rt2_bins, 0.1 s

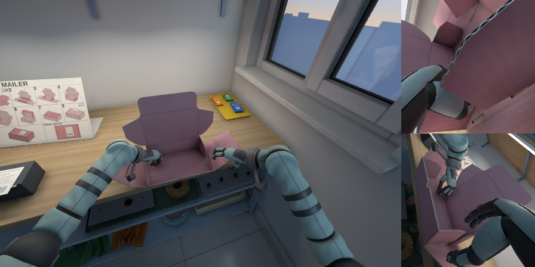R 520 -144 914, 40 24 -88, 49 76 43, 53, tips 13 7 104, 17 72 105, 3 72 105. L 623 123 817, 30 9 -95, -43 90 -5, 0, tips 17 -37 101, 19 -46 104, 4 -45 103. Base. Head -7 33. Camera 148 -11 1378, 76 -10 -65, -12 -99 2

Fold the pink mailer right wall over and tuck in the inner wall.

0 128 128 128 128 128 128 86 128 128 128 128 128 128 128 128 128 128 128 128 128 128 128 254 128 128 128 128 128 128 128 129 127 128 128 128 128 128
